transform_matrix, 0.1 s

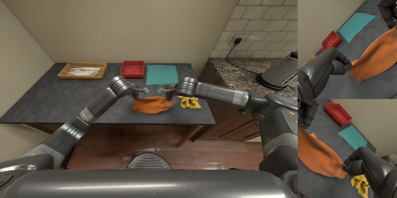R 450 -121 103, 0 0 -100, 99 17 0, 0, tips 15 35 125, 22 49 125, 3 51 126, -13 48 122, -28 49 109. L 455 81 103, 0 0 -100, -98 19 0, 0, tips 14 -44 124, 22 -53 126, 3 -50 125, -13 -47 121, -28 -48 109. Base. Head 0 53. Camera 68 0 592, 60 0 -80, 0 -100 0
right matrix: -0.166 0.986 -0.003 0.450 0.986 0.166 -0.002 -0.121 -0.002 -0.003 -1.000 0.103; gripper: 0.000; thumb: 0.015 0.035 0.125; index: 0.022 0.049 0.125; middle: 0.003 0.051 0.126; ring: -0.013 0.048 0.122; little: -0.028 0.049 0.109
left matrix: -0.189 -0.982 0.001 0.455 -0.982 0.189 0.001 0.081 -0.001 -0.001 -1.000 0.103; gripper: 0.000; thumb: 0.014 -0.044 0.124; index: 0.022 -0.053 0.126; middle: 0.003 -0.050 0.125; ring: -0.013 -0.047 0.121; little: -0.028 -0.048 0.109
base: 0.000 0.000 0.000
head: 0.000 0.918

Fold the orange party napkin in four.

right matrix: -0.166 0.986 -0.004 0.448 0.986 0.166 -0.002 -0.121 -0.002 -0.004 -1.000 0.113; thumb: 0.020 0.074 0.106; index: 0.018 0.028 0.115; middle: 0.005 0.040 0.120; ring: -0.012 0.047 0.122
left matrix: -0.180 -0.984 0.000 0.449 -0.984 0.180 0.001 0.082 -0.001 0.000 -1.000 0.113; thumb: 0.019 -0.078 0.105; index: 0.019 -0.029 0.115; middle: 0.005 -0.040 0.120
